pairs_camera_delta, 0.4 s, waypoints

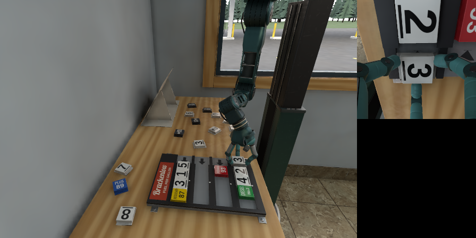R 262 173 826, 2 89 46, -79 -27 55, 53, tips 0 -36 152, 33 19 152, -27 15 152. Base. Camera 573, -1 -89 -47

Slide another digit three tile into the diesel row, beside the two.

position x=-2 y=+3 z=-7 rotation rx=-1.2 ry=-0.1 rz=+0.1 grip=+12 thumb thumb_x=+0 thumb_y=-6 thumb_z=+0 index index_x=+6 index_y=+3 index_z=+0 middle middle_x=-7 middle_y=+4 middle_z=+0 | base forward=+0 left=+0 turn_left=+0.0
